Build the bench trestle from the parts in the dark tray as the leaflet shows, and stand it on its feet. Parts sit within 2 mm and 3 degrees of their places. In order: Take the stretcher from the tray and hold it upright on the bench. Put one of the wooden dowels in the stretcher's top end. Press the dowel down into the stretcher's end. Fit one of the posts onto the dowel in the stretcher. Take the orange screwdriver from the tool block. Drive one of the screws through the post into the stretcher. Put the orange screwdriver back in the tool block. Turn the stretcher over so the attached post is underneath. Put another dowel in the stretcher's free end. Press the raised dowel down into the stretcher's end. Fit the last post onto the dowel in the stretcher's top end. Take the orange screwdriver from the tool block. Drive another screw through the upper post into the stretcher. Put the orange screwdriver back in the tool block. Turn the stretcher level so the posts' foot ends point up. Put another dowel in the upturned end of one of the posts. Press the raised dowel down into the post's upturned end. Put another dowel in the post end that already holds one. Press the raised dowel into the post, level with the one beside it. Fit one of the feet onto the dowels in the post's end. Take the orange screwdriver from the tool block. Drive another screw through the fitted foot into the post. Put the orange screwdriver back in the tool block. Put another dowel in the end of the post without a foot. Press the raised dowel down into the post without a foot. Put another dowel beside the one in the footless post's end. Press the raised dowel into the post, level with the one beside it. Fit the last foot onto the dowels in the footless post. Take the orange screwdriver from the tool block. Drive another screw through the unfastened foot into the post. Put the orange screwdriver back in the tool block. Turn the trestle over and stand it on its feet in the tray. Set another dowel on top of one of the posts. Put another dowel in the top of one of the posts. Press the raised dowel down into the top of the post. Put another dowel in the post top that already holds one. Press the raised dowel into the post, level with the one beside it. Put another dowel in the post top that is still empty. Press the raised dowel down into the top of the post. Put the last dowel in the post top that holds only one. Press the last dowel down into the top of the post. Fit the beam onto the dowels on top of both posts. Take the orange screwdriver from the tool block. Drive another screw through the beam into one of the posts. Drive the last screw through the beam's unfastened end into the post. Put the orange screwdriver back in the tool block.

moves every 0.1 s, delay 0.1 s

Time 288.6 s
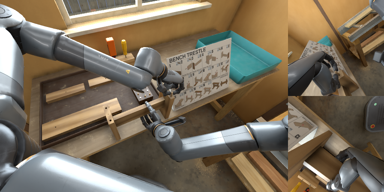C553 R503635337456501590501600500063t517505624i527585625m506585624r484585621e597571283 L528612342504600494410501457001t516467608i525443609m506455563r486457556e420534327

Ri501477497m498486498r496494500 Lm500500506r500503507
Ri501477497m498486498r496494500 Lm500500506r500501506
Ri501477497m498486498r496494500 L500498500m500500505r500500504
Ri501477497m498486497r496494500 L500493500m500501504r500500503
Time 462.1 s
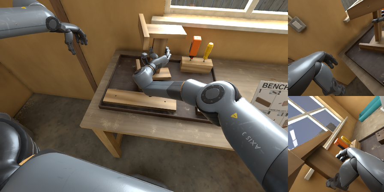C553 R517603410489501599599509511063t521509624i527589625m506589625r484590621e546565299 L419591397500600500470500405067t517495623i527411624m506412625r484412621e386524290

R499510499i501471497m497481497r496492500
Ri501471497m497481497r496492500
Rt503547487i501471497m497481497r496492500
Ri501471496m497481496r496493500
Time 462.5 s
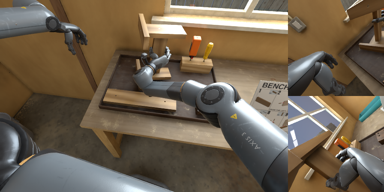C553 R518603411489501599599509511063t521509624i527589625m506589625r484589621e546566299 L419591397500600500470500405067t517495623i527411624m506412625r484412621e386524290

Rt502547486i501472496m497481496r496493500
R499509499t502547487i501472497m497481497r496493500
R500506498499500501500i501472497m497482497r497492500
R500503498500500500500t501534494i501479499m499487498r499495500
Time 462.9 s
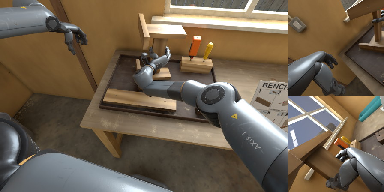C553 R518603411489501599599509511063t520509624i527588625m506589625r484589621e547566299 L419591397500600500470500405067t517495623i527411624m506412625r484412621e386524290

R500502498t500510500i501494500m499496500r499499500
R500502498t500499500i500501500m500501500r500501500
Rt500499500m500502500r500502500
Rt500499500i500502500m500502500r500503500
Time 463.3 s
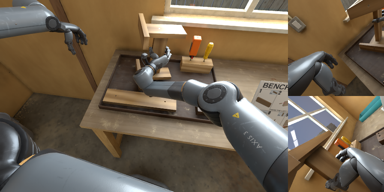C553 R518603410488501599599509511067t520506624i527590625m506590625r484590621e547565299 L419591397500600500470500405067t517495623i527411624m506412625r484412621e386524290

R500501499500500500500t500499500i500502500m500502500r500503500
Rt500495499i501506500m500506500r499506500
Rt498489499i501511500m500511500r499510500
Rt498486499i501510500m500514500r499514500
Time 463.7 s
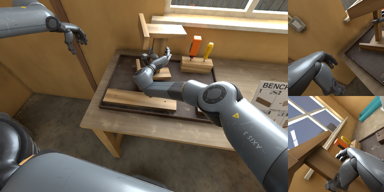C553 R518603410488501599599509511072t520504624i528593625m506593625r483594621e547566299 L419591397500600500470500405067t517495623i527411624m506412625r484412621e386524290

Rt498491500i501507499m500509500r499509500
R500500500t498497500i500502500m500503500r500503500
Ri500499500m500498499r500498500
R500500498i500498500m500497499r500496500e503503499
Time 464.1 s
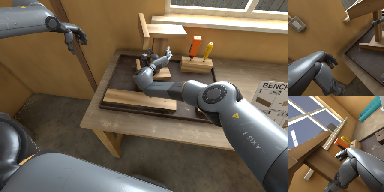C553 R518604410488501599599509511096t517492623i529603624m506605625r482605621e547566299 L419591397500600500470500405067t517495623i527411624m506412625r484412621e386524290

R501500492m500497500r500496500e511503500
R502500486e518501501
R503499481
R503499478500500501500m500499500
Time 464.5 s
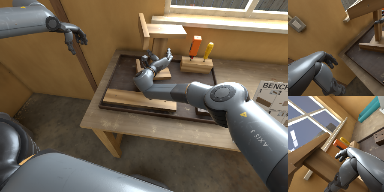C553 R518604405489501599599509511093t517492623i529601625m506602625r483601621e551566299 L419591397500600500470500405067t517495623i527411624m506412625r484412621e386524290

R502500482500500505500
R501501488499500511500
R500502494498500518500
R500503498497501524500
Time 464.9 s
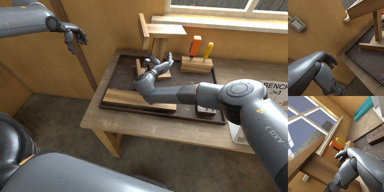C553 R519604399488501599598517511092t517492623i529601625m506601624r483601621e560564299 L419591397500600500470500405067t517495623i527411624m506412625r484412621e386524290

R500504500497501529500
R500504500497500532500
R501504500496500533500
R500503500496500533500
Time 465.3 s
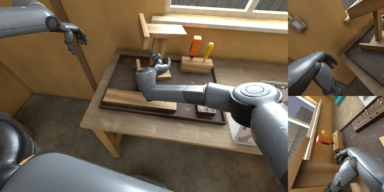C553 R519606398489501599579561508092t517492623i529601625m506601624r483601621e566565298 L419591397500600500470500405067t517495623i527411624m506412625r484412621e386524290

R500504500496500534500
R500504500496500534500
R500504500496500533500
R500504499496500533500
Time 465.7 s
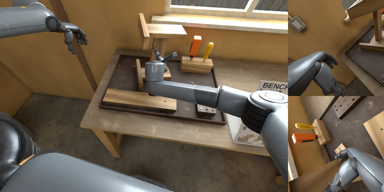C553 R519607399489502599539592503092t517492623i529601625m506601624r483601621e576569295 L419591397500600500470500405067t517495623i527411624m506412625r484412621e386524290

R500504499496500534500
R501504500496500533500
R501504500496499533500
R500504500496499534500
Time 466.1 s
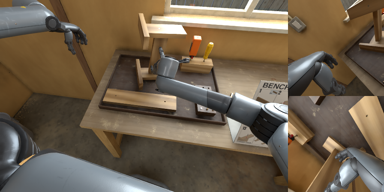C553 R519609398488502599489599496092t517492623i529601625m506601624r483601621e583574289 L419591397500600500470500405067t517495623i527411624m506412625r484412621e386524290

R500504500496500534500
R500504500497500533500
R501505500497500533500
R501505499496500533500
